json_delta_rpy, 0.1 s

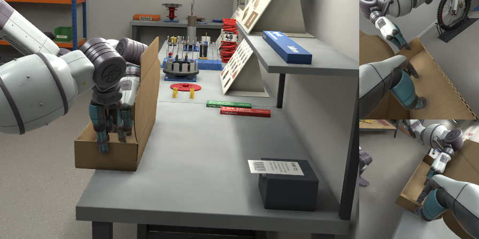R 642 -204 807, 0 -4 -100, 3 100 -4, 0, tips 20 43 152, 26 71 153, 9 56 78. L 662 5 762, 9 -1 -100, 0 100 -1, 43, tips 19 -15 152, 21 -104 154, 8 -54 90. Base. Camera 867 -1323 1221, -3 96 -29, 100 5 4

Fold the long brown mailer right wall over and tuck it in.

{"right": {"position": {"x": -0.2, "y": -0.3, "z": -1.2}, "thumb": {"thumb_x": -0.4, "thumb_y": -1.1, "thumb_z": 0.1}, "index": {"index_x": -0.1, "index_y": 2.2, "index_z": 0.2}}, "left": {"grip": 0.35}}
